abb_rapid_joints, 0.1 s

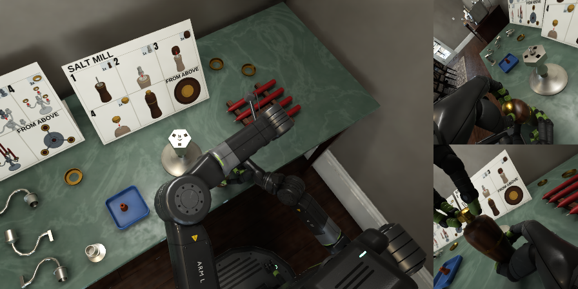R joints -5 10 -12 124 -151 41 -122, 437 -55 62, 32 88 -34, 94 -34 0, 38, tips 15 20 124, 24 72 125, 6 74 125, -10 43 56, -22 42 51. L joints 109 -13 -103 70 98 -115 160, 435 -56 175, 0 1 -100, -14 -99 -1, 23, tips 15 -28 124, 23 -66 125, 7 -66 125, -10 -40 66, -21 -39 59. Torso joints 275. Base. Camera 170 187 1055, 33 -25 -91, -50 -86 6
T_ROB_R: MoveAbsJ [-4.8,10.4,-12.4,123.9,-150.6,41.5,-121.5], vmax, fine, tool0;
T_ROB_R: g_MoveTo 37.6;
T_ROB_R: Set_thumb [15.5,20.3,124.2];
T_ROB_R: Set_index [23.6,72.2,125.3];
T_ROB_R: Set_middle [6.0,73.7,125.4];
T_ROB_R: Set_ring [-10.3,43.1,56.1];
T_ROB_R: Set_little [-22.2,42.1,51.0];
T_ROB_L: MoveAbsJ [109.1,-12.5,-103.3,70.4,98.1,-115.2,159.5], vmax, fine, tool0;
T_ROB_L: g_MoveTo 23.1;
T_ROB_L: Set_thumb [15.2,-27.9,124.2];
T_ROB_L: Set_index [23.4,-66.1,125.1];
T_ROB_L: Set_middle [6.5,-65.8,124.9];
T_ROB_L: Set_ring [-9.7,-39.8,66.2];
T_ROB_L: Set_little [-21.5,-39.0,59.5];
Set_torso [275.2];
Set_base [0.0,0.0,0.0];

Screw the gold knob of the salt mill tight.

T_ROB_R: MoveAbsJ [-4.8,10.4,-12.3,123.9,-150.6,41.5,-121.5], vmax, fine, tool0;
T_ROB_R: g_MoveTo 23.2;
T_ROB_R: Set_thumb [18.9,55.3,112.2];
T_ROB_R: Set_index [21.6,52.3,119.5];
T_ROB_R: Set_middle [5.4,57.4,120.0];
T_ROB_R: Set_ring [-10.6,42.5,55.6];
T_ROB_R: Set_little [-21.8,42.1,51.1];
T_ROB_L: MoveAbsJ [109.1,-12.5,-103.3,70.7,97.8,-115.1,158.9], vmax, fine, tool0;
T_ROB_L: g_MoveTo 17.3;
T_ROB_L: Set_thumb [15.2,-29.0,124.2];
T_ROB_L: Set_index [23.4,-64.5,125.1];
T_ROB_L: Set_middle [6.6,-64.3,124.9];
T_ROB_L: Set_little [-21.5,-39.0,59.4];
Set_base [0.0,0.1,0.0];
